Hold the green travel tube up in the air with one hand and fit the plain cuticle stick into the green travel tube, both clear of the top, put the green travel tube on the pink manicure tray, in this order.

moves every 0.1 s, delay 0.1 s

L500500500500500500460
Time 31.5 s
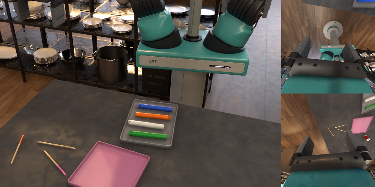C534 R440579444500600500593500464094 L572577459501600501407500536094

L494505495500501500460
L485513488500503500460
L476523480500509500500
L470528475500517500500
L466532472500523500500
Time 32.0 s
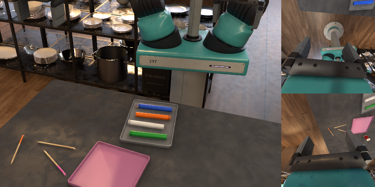C534 R440579444500600500593500464094 L564584452501600501411500546091

L466533472499526500460
L466534471499527501460
L466533471499527501466
L466534471499527500500
L466534472500527500500
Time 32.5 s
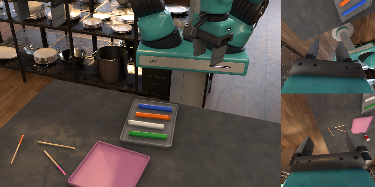C534 R440579444500600500593500464094 L547601438500600501440500580050

L467535473500527501500
L467536473499527501500
L467536473499527500500
L467537473499527500500
L470538475499524501500
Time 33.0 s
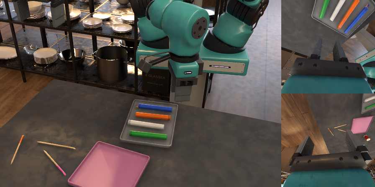C534 R440579444500600500593500464094 L529620423501600501487499599034

L475536479499517501500
L480532484500510500500
L488524491500504500500
L494515495
hold
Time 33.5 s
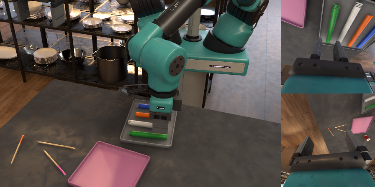C534 R440579444500600500593500464094 L516639413500600501515499599034

hold
L500500500
hold
hold
L500501500500501500492
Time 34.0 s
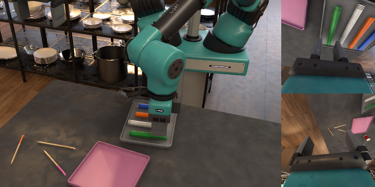C534 R440579444500600500593500464094 L516640412500600500515500599034

L500507502
L500514504
L500516504499500500500
L500514502
L500510500
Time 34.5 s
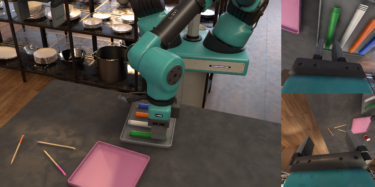C534 R440579444500600500593500464094 L516646414500600500516500599026

L500507500
L500504500
hold
hold
L500500500500500500474
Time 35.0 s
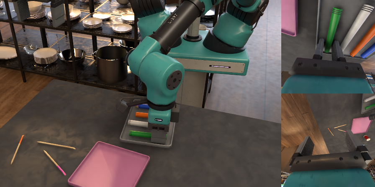C534 R440579444500600500593500464094 L516648414500600499516500599026

hold
hold
hold
hold
hold
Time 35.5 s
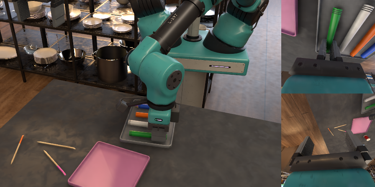C534 R440579444500600500593500464094 L516648414500600499516500599014

hold
hold
hold
hold
R505511491500503500460 L500487499
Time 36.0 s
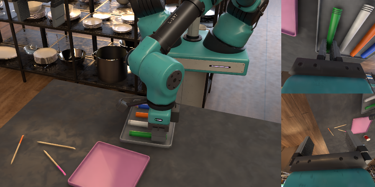C534 R440579444500600500593500464094 L516648414500600500516500599014

R510523481500508500460 L499474497500499501500
R514534473500517500460 L496469493500491509500
R516540469500527500460 L493471490500483518500
R518543468500532500460 L493475487501479522500
R518544467500535500464 L492476484501478523500
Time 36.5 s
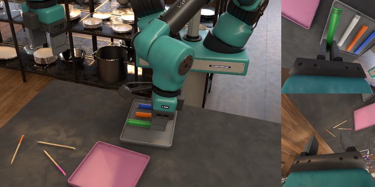C534 R447595431500600500577500436060 L514635411483598498498502600014

R517544468500535500500 L491479482500478523500
R517545469499535500500 L490481481500478524500
R517546470499534500500 L491483481500479522500
R516546471500534500500 L492486481500482519500
R515548472500534500500 L494490482500486514500
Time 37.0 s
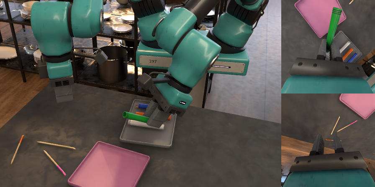C534 R456620414500600500522500402028 L508624401447584484460492591014

R514549474499532500500 L495493484500491509500
R511546479499523500500 L496496492500496505500
R508541485500513500500 L499499498
R505532491500506500500
R502520496
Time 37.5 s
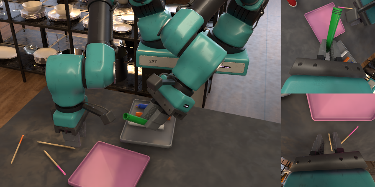C534 R463645403500600501478501402028 L507622395440577478451486586014

R500510499
R500504500
hold
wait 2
R500501500500501500492
R500503501500501501500
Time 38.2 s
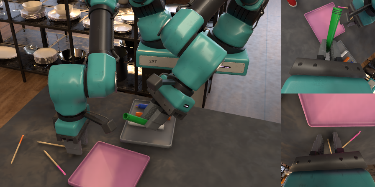C534 R463648402500600500478500402028 L507622396440577478451486586014

R500504502500500501490
R500504501
R500504501
R499504501
R498504501
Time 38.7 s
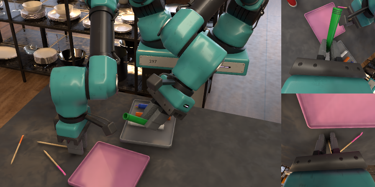C534 R463650403499600500478500403016 L507622396440577478451486586014

R500500500
hold
L500500500
R500501500
hold
L500500500
R501501499500500500492
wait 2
R500502500
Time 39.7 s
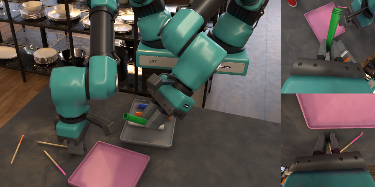C534 R463650403500600500478500403016 L507622396440577478451487586014

hold
hold
R500502500500500500495
hold
hold
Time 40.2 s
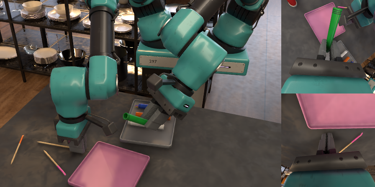C534 R463650403500600500478500403003 L507622396440577478451487586014

hold
R501487498
R501471494499502498500
R502460489497510491500
R502460486496519482500
R502462485494524477500
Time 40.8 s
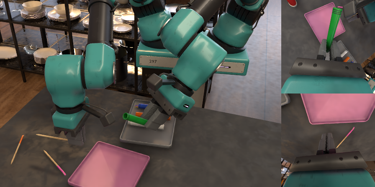C534 R464640400505600498471499404003 L507622396440577478451487586014

R502467484493526476500
R502469484493526475500
R503470484493526475500
R502470483493526475500
R502471483493526475500
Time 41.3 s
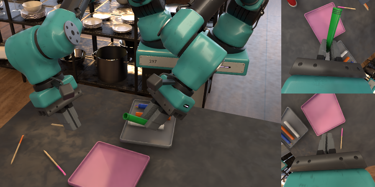C534 R465621392542587474432511428003 L507622396440577478451486586014

R502471483493526475500
R502471483493527475500
R503472483493526476500
R503473483493526476500
R504474483493526476500
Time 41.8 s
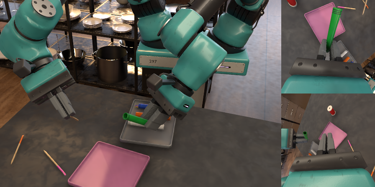C534 R467605382555558440417541463003 L507622396440577478451486586014

R504473483493526476500
R507472482494524478500
R509474483495519483500
R512483488497511490500
R511492494499504496500
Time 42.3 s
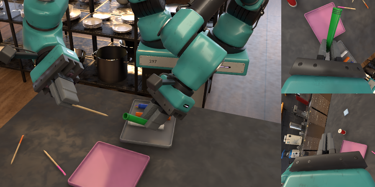C534 R470590372540529413430570491003 L507622396440577478451487586014

R508497498
hold
hold
R500500500
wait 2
R504501500
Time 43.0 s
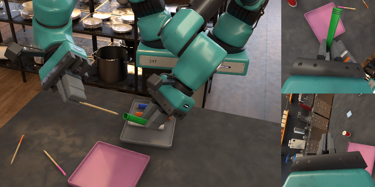C534 R474588371538527412432573493003 L507622396440577478451486586014

R508502500500501500500
R509504501
R507506504
R509509507
R510510508
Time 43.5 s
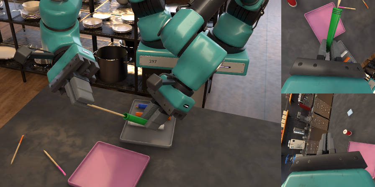C534 R478590372537527411432573494003 L507622396440577478451486586014

R513513509
R515515510
R515515511
R515515511
R514514511
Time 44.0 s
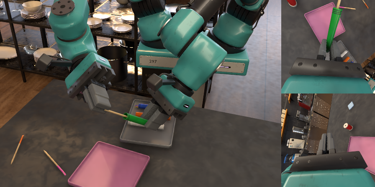C534 R485598377537527411432573494003 L507622396440577478451486586014

R514514510
R511512508
R509509506
R506506504
R504504503
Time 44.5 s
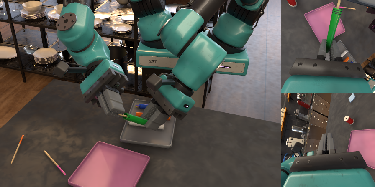C534 R491604382537527411432573494003 L507622396440577478451486586014

hold
hold
hold
R500500500500500500517
hold
hold
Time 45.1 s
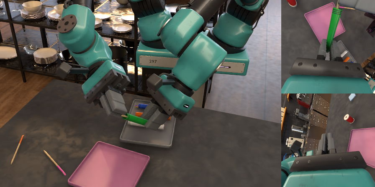C534 R492605382537527411432573494009 L507622396440577478451486586014

hold
hold
hold
R488498505
R475497511 L499501500
R462499514499500504500 L495507499499502497500
